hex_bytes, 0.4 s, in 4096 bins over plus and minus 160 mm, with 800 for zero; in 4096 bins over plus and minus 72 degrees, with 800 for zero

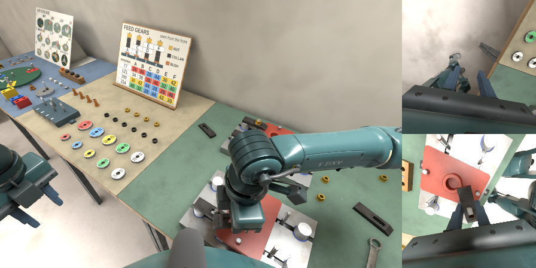R 74 423 181, 0 100 1, 5 1 -100, 28. L -323 395 186, 0 100 1, 46 0 89, 41. Base. Camera 1407, 0 69 73, 100 0 0

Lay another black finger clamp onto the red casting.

800800800800800800DC4800800800800800800A178979316AF
